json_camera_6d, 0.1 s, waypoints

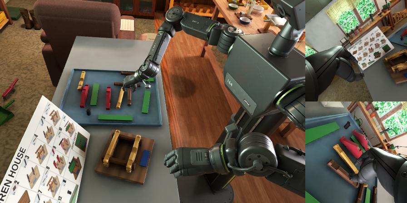R -130 -61 1122, -12 54 83, -99 -4 -12, 17, tips 12 19 105, 13 60 106, 6 36 62, -8 34 55, -18 32 50. L 58 165 525, -35 53 77, 93 25 25, 18, tips 13 -18 104, 13 -61 105, 5 -37 62, -8 -34 56, -18 -33 50. Base. Camera 861, 11 -68 -72
{"right": {"position": [-0.130, -0.061, 1.122], "rotation": [0.029, 0.840, -0.542, -0.992, -0.042, -0.118], "gripper": 0.017, "thumb": [0.012, 0.019, 0.105], "index": [0.013, 0.060, 0.106], "middle": [0.006, 0.036, 0.062], "ring": [-0.008, 0.034, 0.055], "little": [-0.018, 0.032, 0.050]}, "left": {"position": [0.058, 0.165, 0.525], "rotation": [0.056, -0.808, 0.587, 0.934, 0.250, 0.255], "gripper": 0.018, "thumb": [0.013, -0.018, 0.104], "index": [0.013, -0.061, 0.105], "middle": [0.005, -0.037, 0.062], "ring": [-0.008, -0.034, 0.056], "little": [-0.018, -0.033, 0.050]}, "base": [0.000, 0.000, 0.000]}

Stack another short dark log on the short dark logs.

{"right": {"position": [-0.129, -0.061, 1.142], "rotation": [0.039, 0.854, -0.519, -0.991, -0.031, -0.127], "gripper": 0.017, "thumb": [0.012, 0.019, 0.105], "index": [0.013, 0.061, 0.106], "middle": [0.006, 0.036, 0.063], "ring": [-0.008, 0.034, 0.055], "little": [-0.017, 0.032, 0.049]}, "left": {"position": [0.057, 0.164, 0.525], "rotation": [0.048, -0.809, 0.586, 0.936, 0.241, 0.256], "gripper": 0.018, "thumb": [0.013, -0.019, 0.104], "index": [0.012, -0.061, 0.105], "middle": [0.005, -0.037, 0.062], "ring": [-0.008, -0.034, 0.056], "little": [-0.018, -0.033, 0.049]}, "base": [0.000, 0.000, 0.000]}
